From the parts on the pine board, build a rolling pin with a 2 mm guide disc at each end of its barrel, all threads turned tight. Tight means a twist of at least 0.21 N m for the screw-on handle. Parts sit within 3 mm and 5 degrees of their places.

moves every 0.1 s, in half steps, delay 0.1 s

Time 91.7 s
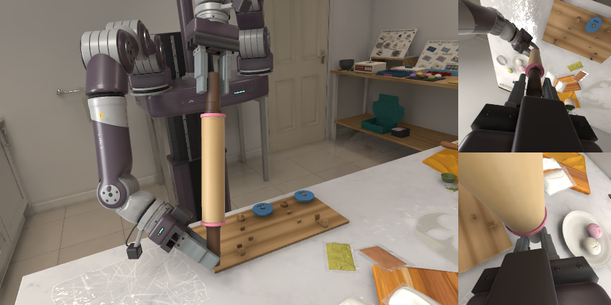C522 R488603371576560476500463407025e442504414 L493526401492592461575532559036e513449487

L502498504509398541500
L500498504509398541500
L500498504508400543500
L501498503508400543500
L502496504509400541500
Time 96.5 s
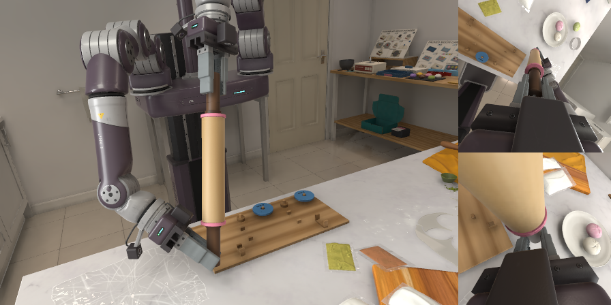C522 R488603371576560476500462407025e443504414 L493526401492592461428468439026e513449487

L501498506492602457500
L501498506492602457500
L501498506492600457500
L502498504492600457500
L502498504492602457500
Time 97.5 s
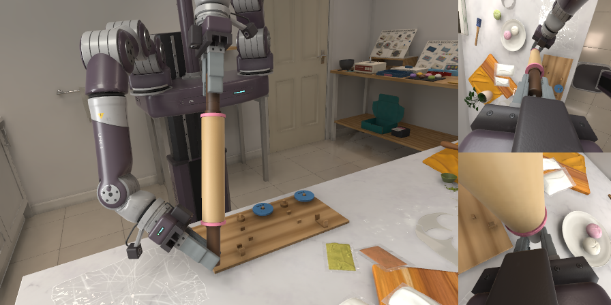C522 R488603371576560476500462407025e442504414 L493526401492592461476536590026e513449487

L502498504490602456500
L501496506490600456500
L501496506491600459500
L502496504491600459500
L502496504489600457500
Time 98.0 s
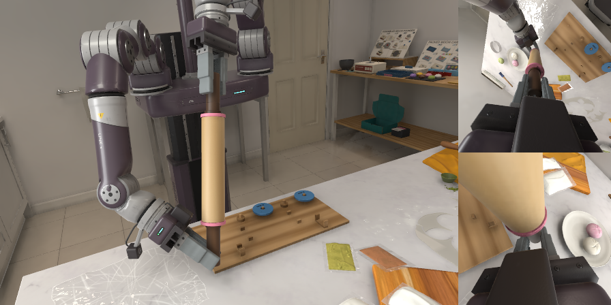C522 R488603371576560476500463407025e442504414 L493526401492592461578530555026e513449487

L502496504489600457500
L501496506490594460500
L501496506495558475500
L502496504498520492500
hold
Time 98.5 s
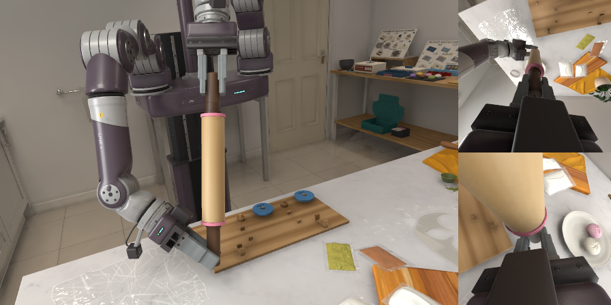C522 R488603371576560476500463407025e442504414 L493527401492592461600506494026e513449487

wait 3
L501496506
hold
L501494506
hold
hold
L501496506498500499510
hold
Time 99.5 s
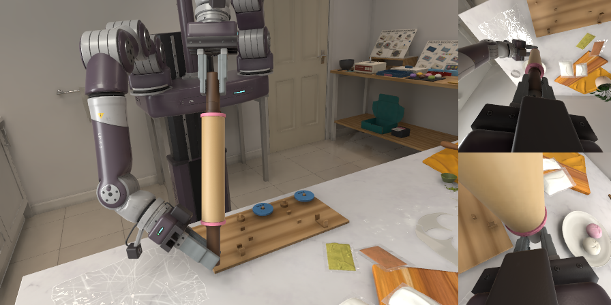C522 R488603371576560476500463407025e442504414 L493526401492592461600506494026e513449487

hold
hold
L502498504501494503500
L501498503504460517500
L501498503507424533500
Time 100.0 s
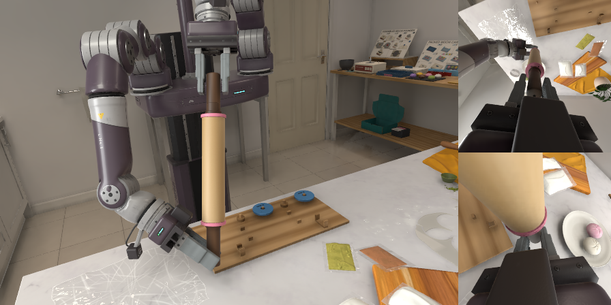C522 R488603371576560476500463407025e442504414 L493526401493592461600508500036e513449487

L501498506508408539500
L501498506508404539500
L501498506509402541500
L501498503509404541500
L501498503507404540500
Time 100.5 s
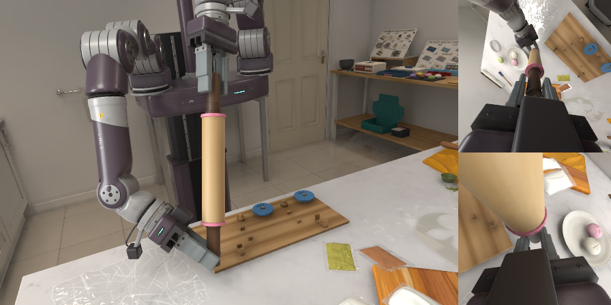C522 R488603371576560476500463407025e442504414 L493526401492592461554537575036e513449487

L502498504507404540500
L501498506509404541500
L501498506510404540500
L501498503508404539500
L501498503507404540500
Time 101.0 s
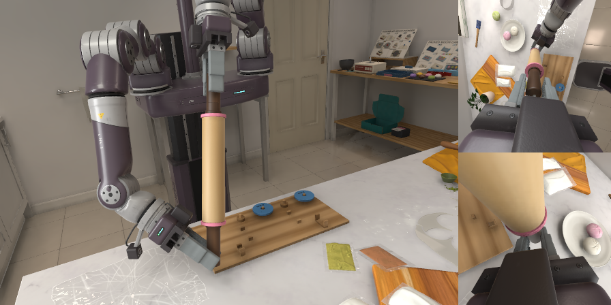C522 R488603371576560476500463407025e442504414 L493526401493592461460533586036e513449487

L501498506509404541500
L501498506509404541500
L502498504507404540500
L502498504507404540500
L500496504509404541500
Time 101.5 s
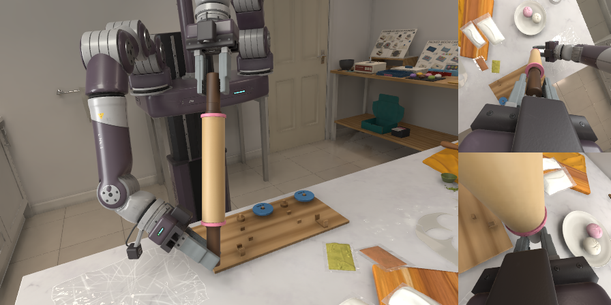C522 R488603371576560476500463407025e442504414 L493526401493592461402500518036e513449487

L500496504509404541500
L502498504507404540500
L502498504508404539500
L500498504509404541500
L500498504509404541500
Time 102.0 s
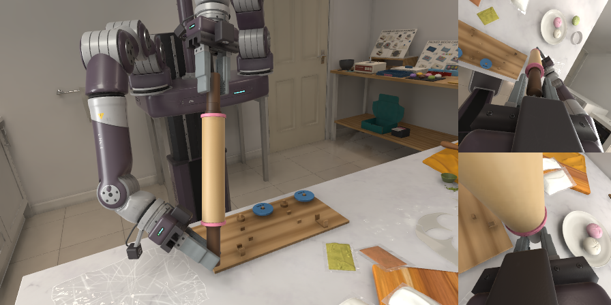C522 R488603371576560476500463407025e442504414 L493526401493592461441465428036e513449487

L502498504507404540500
L502498504507404540500
L501498506507404540500
L500496504507404540500
Re497502501 L500496504507404540500e499496494
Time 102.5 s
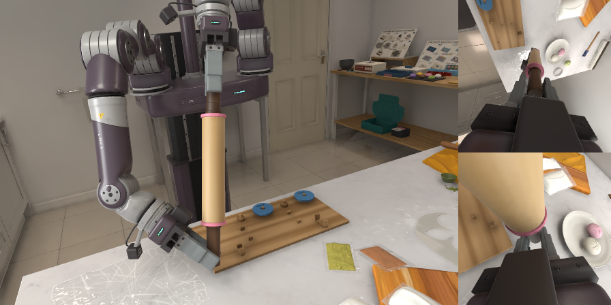C522 R488603371576560476500463407025e442504414 L493526401492592461535466413036e513449487

L502498504508410539500
L502500504505444522500
L501498503502482508500
L500496504499498502500
hold
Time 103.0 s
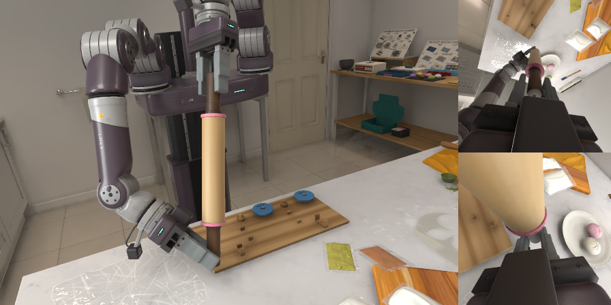C522 R488603371576560476500463407025e442504414 L493526401492592461574479436036e513448487

hold
L502498504500500500464
hold
L501498503
hold
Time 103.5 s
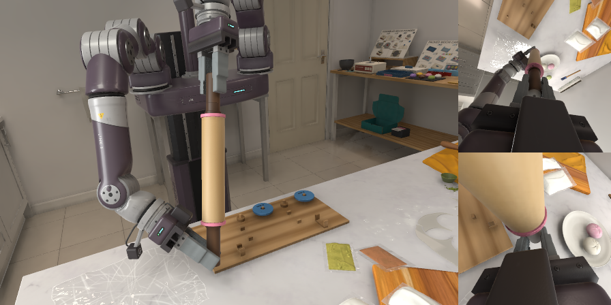C522 R488603371576560476500463407025e442504414 L493526401492592461574479436025e513448487

L500498504499506497500
L501498506497534486500
L502498504494566472500
L502498504493580467500
L502498504493580467500
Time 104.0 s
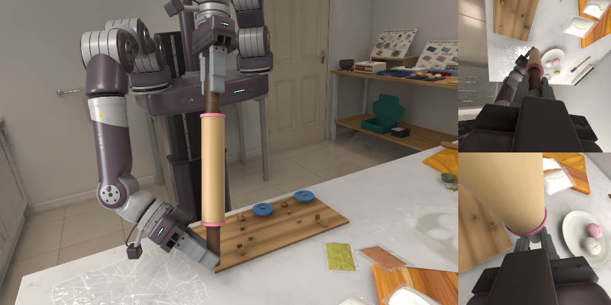C522 R488603371576560476500463407025e442504414 L493526401493592461545468416025e513448487

L501498506493580467500
L500498504494582465500
L500498504494582465500
L501498506493582467500
L502498504493582467500
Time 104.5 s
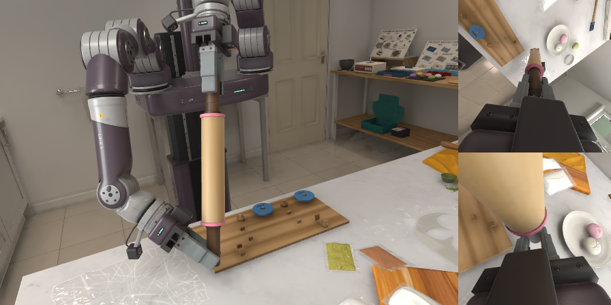C522 R488603371576560476500463407025e442504414 L493526401492592461463461416025e513448487

L502498504494580465500
L501498506494572468500
L501498506494564472500
L501498506495552478500
L502498504497540482500
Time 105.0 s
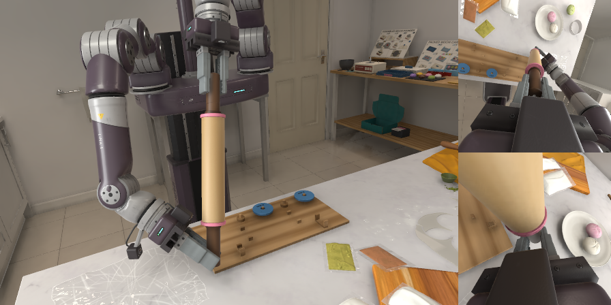C522 R488603371576560475499462407025e442504414 L493526401492591460411476462025e513448487

L502498504499532487500
L502498504499524490500
hold
L501496506498506496500
hold
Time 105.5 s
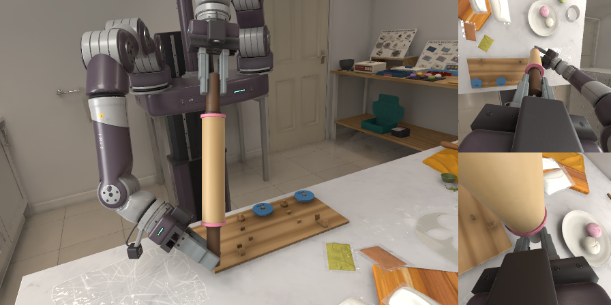C522 R488603371576560475499462407025e443504414 L493526401492592461403484481025e513449487

hold
L501498503501502498540
L501498503501502498540
L502498504498502499540
L501496506498500499526
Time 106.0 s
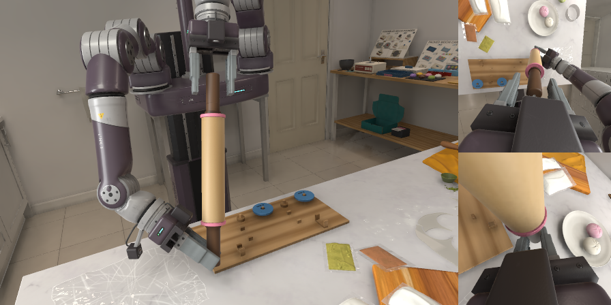C522 R488603371576560476500463407025e442504414 L493526401492592461403485482066e513449487

L501496506500500500500
hold
hold
hold
L500500507
L495508530
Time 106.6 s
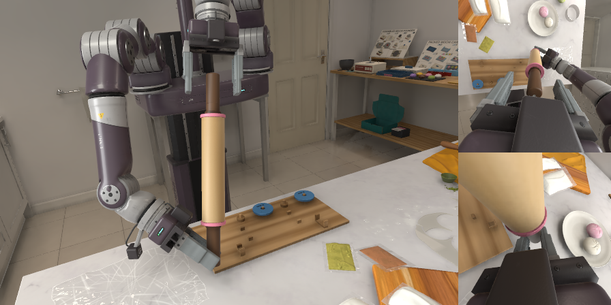C522 R488603371576560476500463407025e442504414 L493526401492592461403485482085e513448487

L489514555501500503500
L483518567503504514500
L478520567506508528500
L477526554500510538500
L479536541489508543500
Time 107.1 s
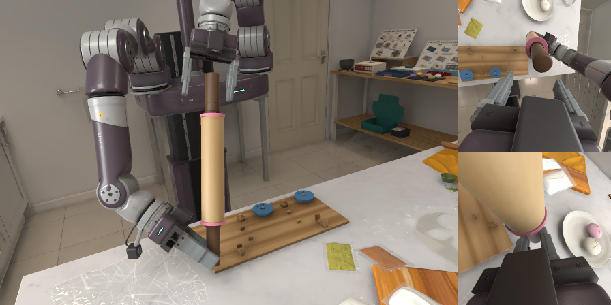C522 R488603372576560476500463407025e442504414 L487532416474589463406467487085e516444495

L486558517478498524500
L493582496470488495500
L500586488470484469500
L506574487471484456500
L508560477470484454500
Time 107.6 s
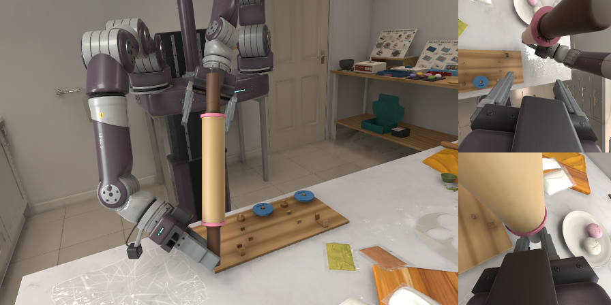C522 R488603371576560476500463407025e442504414 L485552415485579441405473488085e511456495

L510552466464484456500e439562461
L511542457458484466500
L512526448450486478500
L511510445444490488500
L508498446443494497500
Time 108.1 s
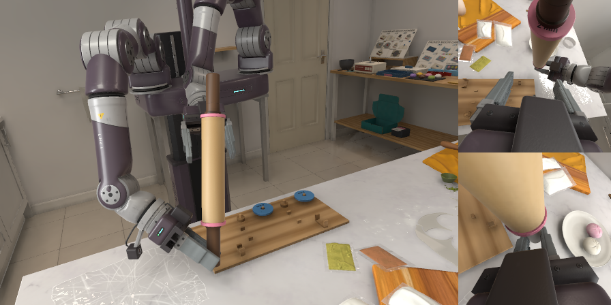C522 R488603371576560476500463407025e443504414 L488562404512555417402493481085e500471487

L506494449455498504500
L508494450468500506500
L510496447482502503500
L509500449
L506500468
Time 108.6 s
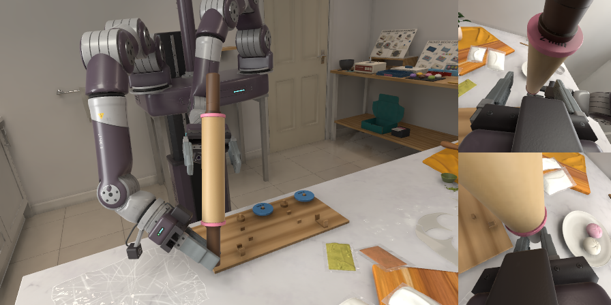C522 R488603371576560476500463407025e443504414 L490562387513528405403486482085e499489479

L502498489499500502500
hold
L501496506
hold
hold
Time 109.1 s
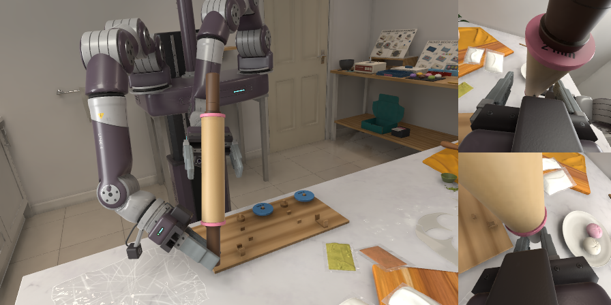C522 R488603371576560476500463407025e442504414 L490562386513528405403485482085e500490478

hold
hold
L501498503
L502498501
hold
L501498503
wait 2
L498496503500500500460
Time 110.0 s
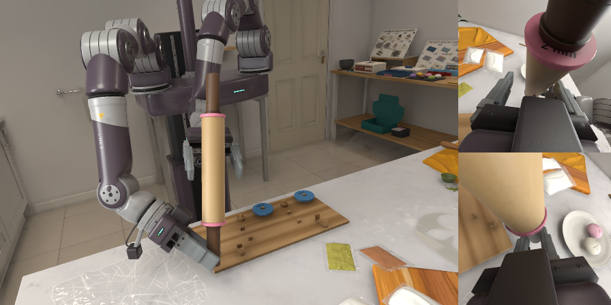C522 R488603371576560476500463407025e442504414 L490562385513528405403485482085e500490478

L493496503500500500460
L493496503500500500460
L498496503500500500460
L501498503500500500490
L502498504498500499490
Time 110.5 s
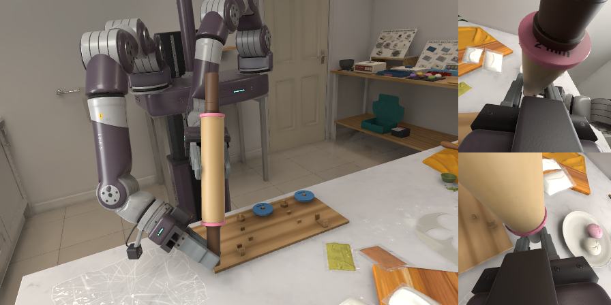C522 R488603371577559476500463407025e442504414 L489562385513528405403485482045e499490478

L502498504498500499490
hold
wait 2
R500496504502500501524
hold
hold
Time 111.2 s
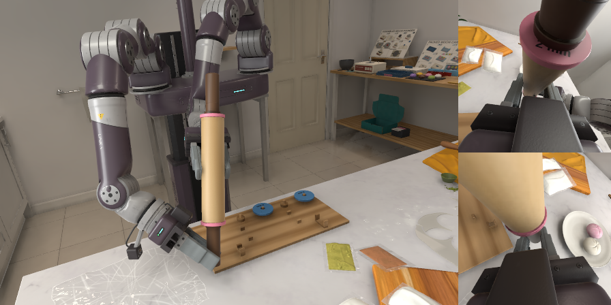C522 R488603371577560476500463407037e442504414 L489562385512528405403484483044e499490478

R502498504500500500500
R494492506
R479480510
R458468514
R440460516
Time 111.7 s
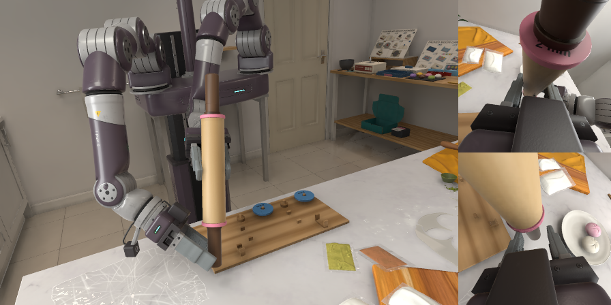C522 R486601372576560476500463407049e441502414 L489562385513528405403485482044e499490478

R426458512 L508496510505496503500
R419460505 L523496520516488508500
R423466501 L538496529524482518500
R440476502 L550498537530476527500
R463484502 L555498540533474533500
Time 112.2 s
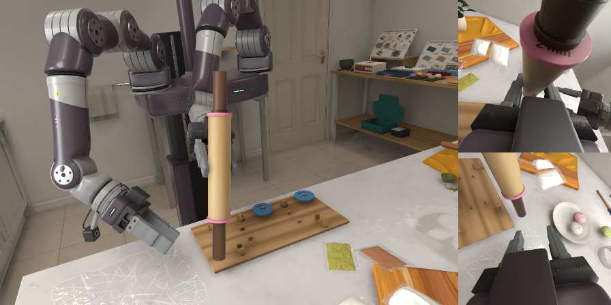C522 R465590373577560476500463407049e425493417 L495562389518544412407479471044e502480480

R484490502 L552494541530472538500
L550496541526472541500
L546500539522472543500
L544508538519472545500
L543516537517472544500
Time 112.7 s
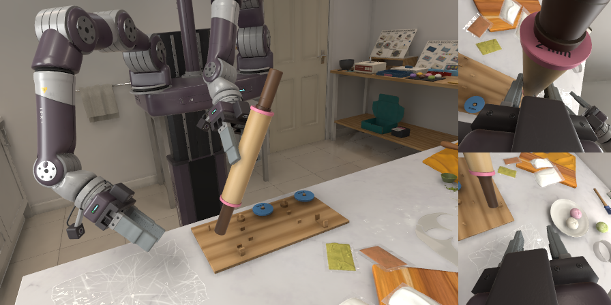C522 R461589373577560476500463407049e423492418 L507563398515570431427461444044e510469482

L538526536517472544500
L531532534516472546500
L524538530519472545500
L519542526521474545500
L514544523525474542500
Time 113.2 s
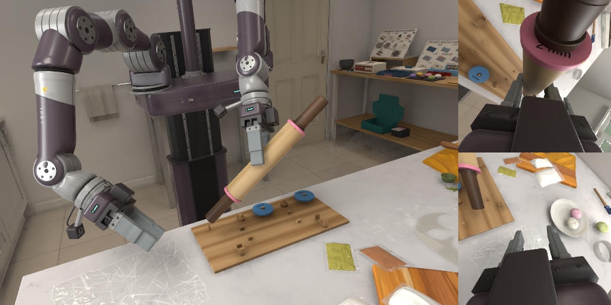C522 R461589373577560476500463407049e423492418 L516572407494585448469449420044e523470481

L510542521526474541500
L506542520527474539500
L503542518526474541500
L501544517526474541500
L502544515525474542500
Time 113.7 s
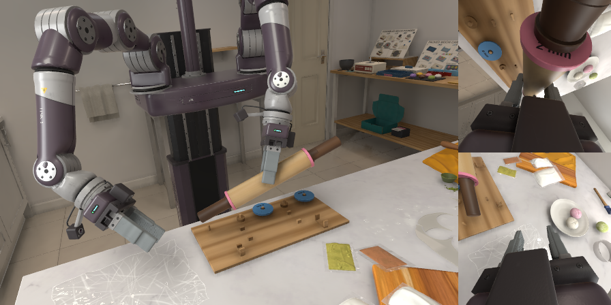C522 R461589373577560476500463407049e423492418 L518584411472589465505465407044e531475471

L502544515525474542500
L502544515525474542500
L503542514519480534500
L506540513511488519500
L505530510506494509500
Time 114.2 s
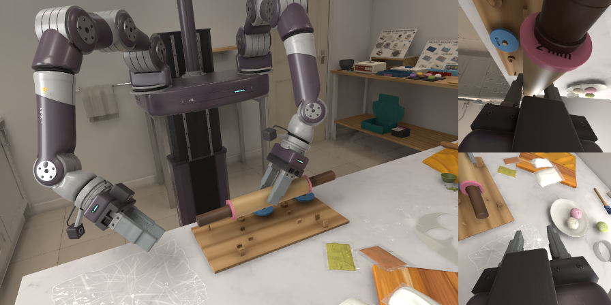C522 R461589373577560476500463407049e423492418 L518597415446581476535495406044e542491464

L503512507
L500498504499500502500
hold
L501496503
L502498501499500502500
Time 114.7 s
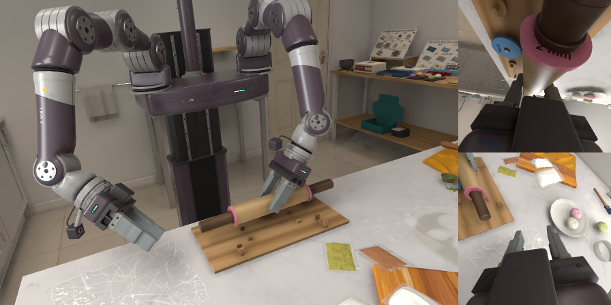C522 R461589373577560476500463407049e423492418 L518602416444579477537499407044e543496463

L502512501498500503500
L500526500497498505500
L499532502
L499530502
L501526503499500502500
